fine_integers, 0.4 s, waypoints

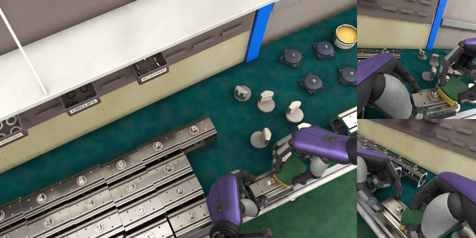R 552 -264 136, -6 39 -92, 96 27 5, 43, tips 26 44 219, 42 112 220, 11 114 220, -17 71 113, -38 69 102. L 560 -144 113, -7 -71 -70, -100 8 1, 33, tips 27 -41 218, 27 -121 220, 11 -77 116, -18 -73 103, -38 -71 94. Camera 420 196 1322, 38 -18 -91, -50 -87 -3
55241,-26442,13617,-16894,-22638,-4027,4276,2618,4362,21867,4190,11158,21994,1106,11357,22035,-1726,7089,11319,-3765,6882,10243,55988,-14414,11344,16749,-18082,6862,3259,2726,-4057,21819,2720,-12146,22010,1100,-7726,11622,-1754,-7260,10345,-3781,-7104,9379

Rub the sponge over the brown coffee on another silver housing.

56751,-26633,13417,-16847,-22627,-3967,2718,2623,5053,21754,4135,10790,21912,1088,10982,21920,-1731,7086,11321,-3654,6899,10167,55725,-14508,10748,16717,-18087,6597,1744,2637,-4763,21709,2708,-11264,21850,1096,-7728,11611,-1783,-7310,10299,-3681,-7042,9385
